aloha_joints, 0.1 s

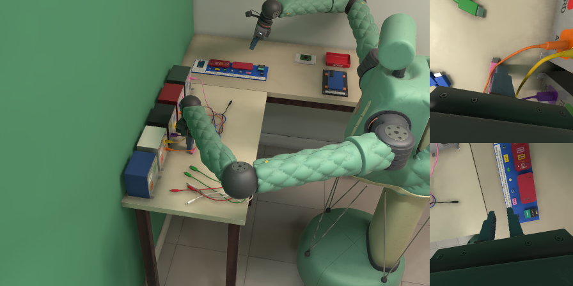R joints 110 86 -97 127 -95 84 -138, 617 -491 202, 34 -1 -94, -2 -100 0, 23. L joints 92 31 -99 95 -93 85 -43, 814 72 23, 3 8 -100, 95 -30 0, 0. Torso joints 550. Base. Camera 492 1458 1366, 11 -72 -68, -99 -16 1
[1.602, 0.537, -1.731, 1.666, -1.626, 1.481, -0.744, 0.00, 1.916, 1.509, -1.701, 2.209, -1.665, 1.461, -2.415, 0.21, 0.550, 0.000, 0.000, 0.000]

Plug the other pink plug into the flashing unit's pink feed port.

[1.602, 0.549, -1.731, 1.694, -1.625, 1.484, -0.730, 0.22, 1.915, 1.509, -1.701, 2.208, -1.665, 1.461, -2.415, 0.21, 0.550, 0.000, 0.000, 0.000]
